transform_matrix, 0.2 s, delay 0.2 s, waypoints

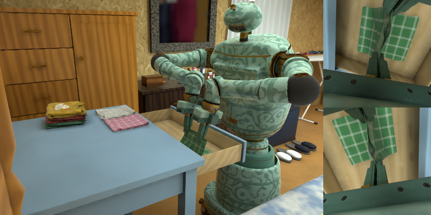R 470 31 807, 21 10 -97, 98 0 22, 3. L 474 127 805, 21 -10 -97, -98 1 -22, 3. Base. Camera 1045 801 1204, -48 -82 -30, -86 51 -1
right matrix: -0.019 0.976 0.215 0.470 0.995 -0.002 0.097 0.031 0.096 0.216 -0.972 0.807; gripper: 0.003
left matrix: -0.032 -0.976 0.214 0.474 -0.995 0.011 -0.098 0.127 0.094 -0.216 -0.972 0.805; gripper: 0.003
base: 0.000 0.000 0.000

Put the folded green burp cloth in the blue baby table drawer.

right matrix: -0.018 0.978 0.209 0.458 0.995 -0.003 0.097 0.030 0.095 0.210 -0.973 0.792; gripper: 0.000
left matrix: -0.025 -0.974 0.224 0.462 -0.996 0.004 -0.094 0.126 0.090 -0.225 -0.970 0.791; gripper: 0.000
